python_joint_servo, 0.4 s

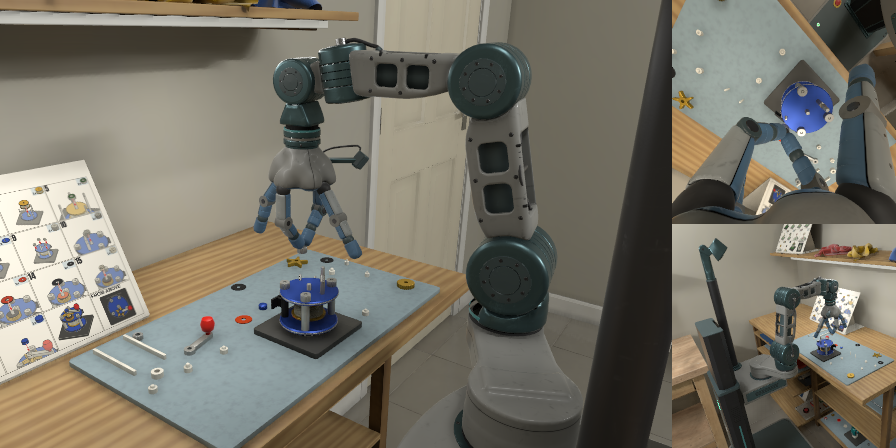R joints 62 -71 5 96 0 79 -79, 481 -88 161, 0 0 -100, 2 100 0, 0, tips 0 -9 156, 110 0 150, 0 8 156, -98 0 155. Torso joints 521. Base. Camera -105 641 507, 55 -77 -32, -81 -58 2
arm.servo_j([1.074, -1.241, 0.093, 1.667, -0.002, 1.386, -1.379])
arm.gripper.move(0.000)
arm.move_thumb(0.000, -0.009, 0.156)
arm.move_index(0.110, 0.000, 0.150)
arm.move_middle(0.000, 0.008, 0.156)
arm.move_ring(-0.098, 0.000, 0.155)
torso.move(0.521)
base.move(0.000, 0.000, 0.000)

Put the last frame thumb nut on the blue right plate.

arm.servo_j([1.091, -1.279, 0.115, 1.750, 0.002, 1.281, -1.528])
arm.move_thumb(0.000, 0.003, 0.149)
arm.move_middle(0.000, -0.011, 0.144)
arm.move_ring(-0.097, 0.000, 0.155)
